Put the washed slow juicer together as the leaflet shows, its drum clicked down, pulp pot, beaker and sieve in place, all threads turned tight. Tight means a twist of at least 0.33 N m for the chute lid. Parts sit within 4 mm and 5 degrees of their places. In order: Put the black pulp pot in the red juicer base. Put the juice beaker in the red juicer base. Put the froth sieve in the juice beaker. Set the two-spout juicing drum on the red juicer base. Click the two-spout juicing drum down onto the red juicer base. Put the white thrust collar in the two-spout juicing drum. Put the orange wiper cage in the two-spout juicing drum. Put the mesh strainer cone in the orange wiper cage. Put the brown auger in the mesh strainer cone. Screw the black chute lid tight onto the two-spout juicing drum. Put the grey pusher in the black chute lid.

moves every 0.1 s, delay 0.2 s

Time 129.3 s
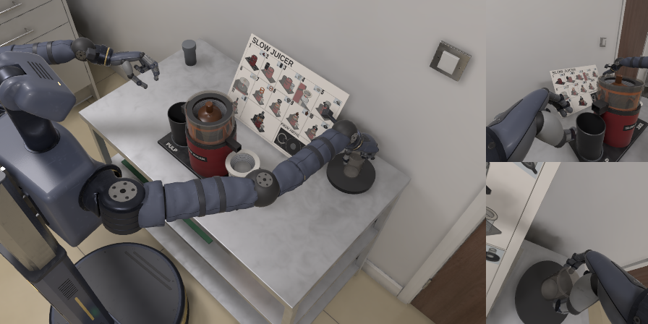C553 R598789469500600500587500549060t515507625i524584626m506580626r490540566l479540559e518736404 L431755520557572460421535450028t515475624i524432626m506432625r490460566l478461560e305739521

hold
Rt500499500i500495500
Ri500495500
Rt500509499i500495499m500495498
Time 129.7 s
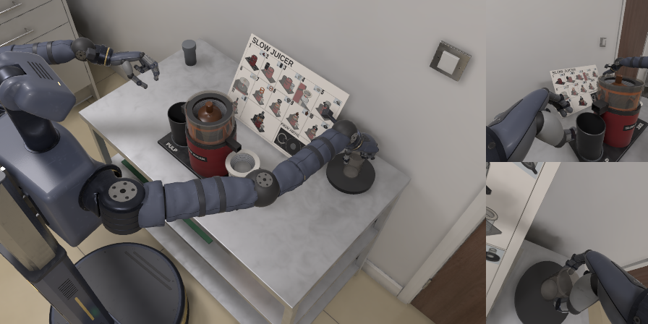C553 R598789469500600500587500549055t515509625i524578626m506579626r490540566l479540559e518736404 L431755520557572460421535450028t515475624i524432626m506432625r490460566l478461560e305739521

Rt502532494i499486497m500485495r500500498l500500498
Rt504551484i498477494m499476492r500500497
Rt505555479i497473492m499474490l500500497
Rt505555478i496470491m499471490r500500497
Rm499471489r500500497l501501498
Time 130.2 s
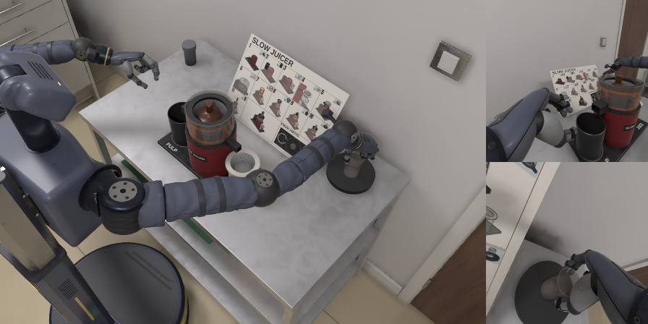C553 R598789469500600500587500549049t515512624i525576625m506577625r490540564l479540557e518736404 L431755520557572460421535450028t515475624i524432626m506432625r490460566l478461560e305739521

Rl501501498
R499499500m500471489r500500497l500501498
Rt505552480i497471492m502473490l500500498
R500499500t504545485i498475493m502476492r500501497l500500498
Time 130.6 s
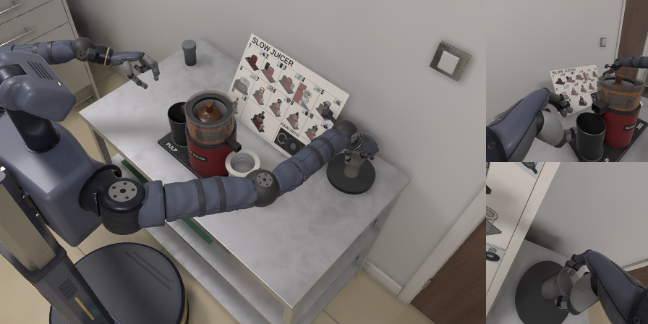C553 R598789469500600500587500549049t515513624i523576625m503576625r490540561l479541555e518736404 L431755520557572460421535450028t515475624i524432626m506432625r490460566l478461560e305739521

Rt503541488i498477494m501479493l500500498
Rl500501498
R500493500i497478495r499501498
R499483500
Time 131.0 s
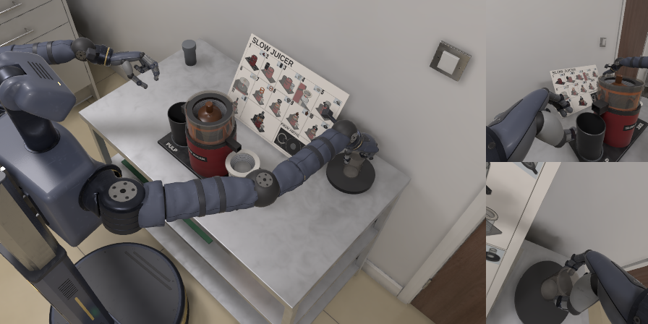C553 R598789469500600500587500549049t516512625i524576625m506576625r491541557l479541552e518736404 L431755520557572460421535450028t515475624i524432626m506432625r490460566l478461560e305739521

R499470499501498500500
R498459497501495500500t502541488r500502499e504481489
R496452493500490500500t503546485i497474493m500476492e505478486
R495449490499486500500t504551481i497472492m500473490e503479486
